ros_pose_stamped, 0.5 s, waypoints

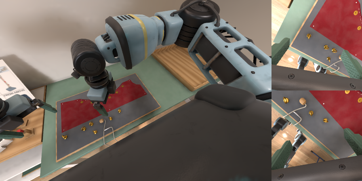R 410 -23 199, -1 0 -100, 85 -53 -1, 110. L 450 245 196, 10 -3 -99, 36 -93 7, 110. Base. Camera 180 -34 541, 53 -28 -80, -46 -89 0
right_pose: {position: {x: 0.4096, y: -0.0230, z: 0.1993}, orientation: {x: -0.874, y: -0.485, z: 0.004, w: 0.001}}
right_gripper: {position: 0.1100}
left_pose: {position: {x: 0.4499, y: 0.2455, z: 0.1956}, orientation: {x: 0.981, y: 0.184, z: 0.048, w: 0.025}}
left_gripper: {position: 0.1100}
base: {forward: 0.0000, left: 0.0000, turn_left: 0.000}

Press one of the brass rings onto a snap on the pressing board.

right_pose: {position: {x: 0.4096, y: -0.0228, z: 0.1991}, orientation: {x: -0.874, y: -0.485, z: 0.004, w: 0.001}}
left_pose: {position: {x: 0.4281, y: 0.2513, z: 0.1985}, orientation: {x: 0.975, y: 0.221, z: 0.006, w: -0.001}}
base: {forward: 0.0000, left: 0.0001, turn_left: 0.000}
